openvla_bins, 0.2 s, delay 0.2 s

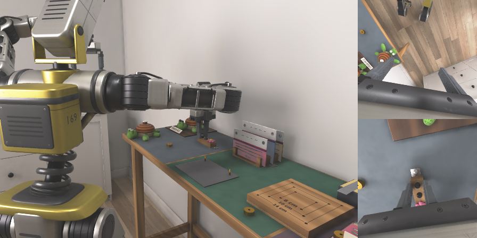R 106 72 1186, 0 97 23, 84 -12 53, 26. L -386 -201 1116, 0 97 23, -99 -4 16, 110. Base. Camera 383, 0 -97 -23

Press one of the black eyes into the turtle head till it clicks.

128 122 126 128 128 128 17 128 128 128 128 128 128 255 128 128 128
